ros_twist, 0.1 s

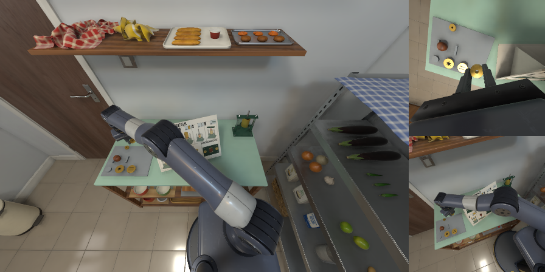R 475 564 226, 13 9 -99, 56 -83 0, 27. Base. Head 0 52. Camera 17 156 848, 62 0 -79, 0 -100 0

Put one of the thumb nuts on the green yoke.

twist: {linear: {x: 0.002, y: -0.191, z: 0.117}, angular: {x: 0.00, y: 0.00, z: -0.35}}
gripper: {position: 0.000}
cmd_vel: {linear: {x: 0.000, y: 0.000}, angular: {z: 0.00}}
head: {pan: 0.00, tilt: 0.00}
